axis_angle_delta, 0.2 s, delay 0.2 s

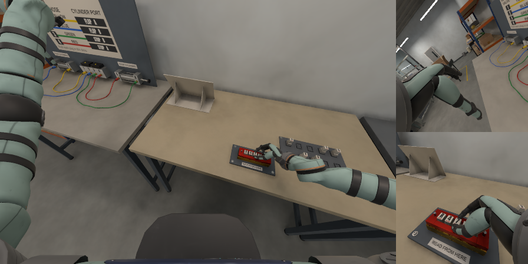R 409 -261 911, 20 61 -76, 96 -30 2, 8, tips 14 24 103, 13 53 105, 5 37 57. L 613 580 1231, 19 29 -94, -6 -95 -31, 81, tips 13 10 103, 18 -89 104, 3 -89 105. Base. Head 0 47. Camera 106 1 1428, 64 0 -77, 0 -100 0

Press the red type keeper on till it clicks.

right position: 0.0 -0.2 3.2; rotation: -0.56 0.69 -0.47 0.1; gripper: 1.3; thumb: -0.1 -0.4 0.0; index: 0.0 0.5 0.0; middle: 0.0 0.1 0.0
left position: 0.1 -0.1 0.0; rotation: -0.85 0.52 -0.02 0.1; thumb: 0.0 0.0 0.0
base: 0.0 0.0 0.0
